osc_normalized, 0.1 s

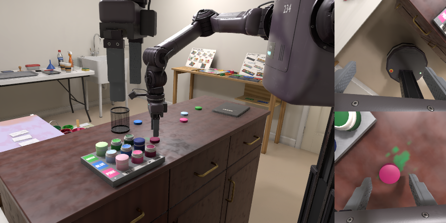R 466 -252 49, 0 0 -100, 26 -97 0, 60. L 450 245 342, 0 0 -100, 0 -100 0, 110. Base. Camera 355 632 429, 7 -95 -32, -100 -8 3

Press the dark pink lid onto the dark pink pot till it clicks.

[-0.001, 0.004, 0.000, 0.000, 0.000, 0.000, -0.09, 0.000, 0.000, 0.000, 0.000, 0.000, 0.000, -1.00, 0.000, 0.000, 0.000]
